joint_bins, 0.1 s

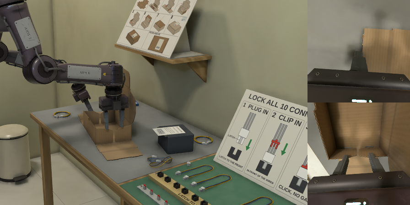R joints 13 9 -17 73 -59 -76 -16, 456 -138 882, 1 -1 -100, 100 -2 1, 52. L joints -7 2 5 78 -9 -47 1, 470 255 819, 41 -3 -91, -5 -100 2, 0. Torso joints 945. Base. Camera -37 -1549 1452, 41 86 -30, 91 -42 3

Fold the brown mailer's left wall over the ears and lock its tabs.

128 128 128 128 128 128 128 124 131 123 144 128 106 124 134 0 128 128 128 128
